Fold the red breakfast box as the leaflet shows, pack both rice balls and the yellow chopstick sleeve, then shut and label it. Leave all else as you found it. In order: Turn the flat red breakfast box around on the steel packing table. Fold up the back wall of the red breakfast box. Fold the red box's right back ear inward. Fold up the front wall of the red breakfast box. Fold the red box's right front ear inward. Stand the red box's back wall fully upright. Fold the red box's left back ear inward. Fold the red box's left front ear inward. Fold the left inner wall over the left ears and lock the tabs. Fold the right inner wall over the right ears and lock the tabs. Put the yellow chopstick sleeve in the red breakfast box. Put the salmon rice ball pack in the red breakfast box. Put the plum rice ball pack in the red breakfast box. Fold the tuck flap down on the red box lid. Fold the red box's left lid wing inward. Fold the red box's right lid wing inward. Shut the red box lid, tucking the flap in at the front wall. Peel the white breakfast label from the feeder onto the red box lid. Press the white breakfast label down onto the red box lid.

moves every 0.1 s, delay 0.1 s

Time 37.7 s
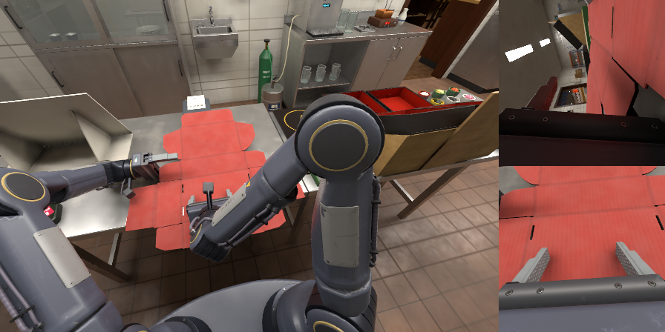C548 R473637339480552583597500523100e530544301 L446625364598501522493596526073e402574293

R503516500
hold
hold
R504515500495501499500 L501494493511500501500
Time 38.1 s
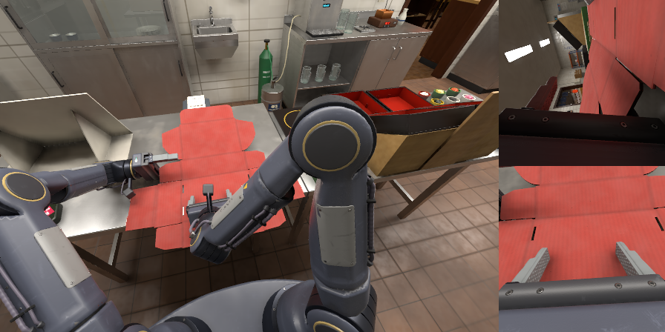C548 R472637339480551584597500523100e530544301 L446625364598501522493596526073e402574293

L502491487522500504500
L503491482528500505500
L503493482528500506500
L503495482527502507500
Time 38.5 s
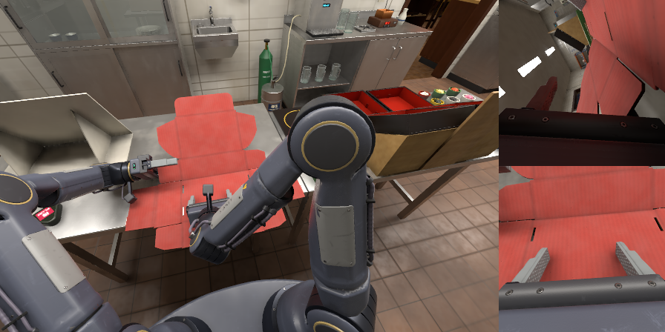C548 R472637339481551584597500522100e529544301 L447623358597501523486582556073e400570288

L504496482527504508500
L505498481528504510500
L505500480530504511500
L506502478533504513500
